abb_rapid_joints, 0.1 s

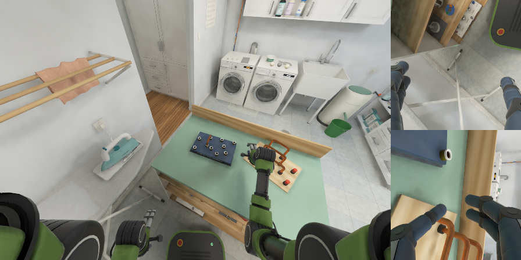R joints 16 5 104 3 -90 -10, 625 -345 978, 86 -8 -51, 50 -5 86, 26, tips 0 -22 145, 12 21 146, -12 21 146. L joints 1 -53 141 0 -102 2, 181 225 912, 44 3 -90, -90 -5 -44, 126, tips 0 75 145, 12 -74 147, -12 -74 147. Torso joints 706. Base. Camera 110 3 1711, 68 2 -73, 4 -100 0
T_ROB_R: MoveAbsJ [15.6,4.5,104.4,3.4,-89.6,-9.6], vmax, fine, tool0;
T_ROB_R: g_MoveTo 26.4;
T_ROB_R: Set_thumb [0.0,-22.1,145.5];
T_ROB_R: Set_index [11.5,21.5,146.4];
T_ROB_R: Set_middle [-11.5,21.4,146.4];
T_ROB_L: MoveAbsJ [1.4,-52.8,141.3,0.4,-102.2,1.8], vmax, fine, tool0;
T_ROB_L: g_MoveTo 126.1;
T_ROB_L: Set_thumb [0.0,75.2,145.4];
T_ROB_L: Set_index [11.5,-74.1,146.5];
T_ROB_L: Set_middle [-11.5,-74.1,146.5];
Set_torso [705.8];
Set_base [0.0,0.0,0.0];

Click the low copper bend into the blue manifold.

T_ROB_R: MoveAbsJ [16.3,3.1,106.6,-0.5,-90.1,1.7], vmax, fine, tool0;
T_ROB_R: g_MoveTo 26.7;
T_ROB_R: Set_thumb [0.0,-22.3,145.5];
T_ROB_R: Set_index [11.5,20.9,146.3];
T_ROB_R: Set_middle [-11.5,20.9,146.4];
